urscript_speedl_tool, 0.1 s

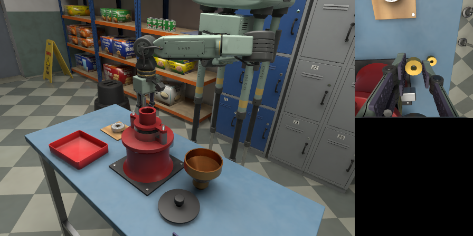R -97 390 762, 0 100 0, 68 0 73, 26. Camera 512, 2 47 88, 100 -5 0

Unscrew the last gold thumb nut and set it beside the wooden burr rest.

speedl(in_tool([0.067, 0.090, 0.214, 0.01, -0.03, 0.77]), a=5)
rq_move(255)
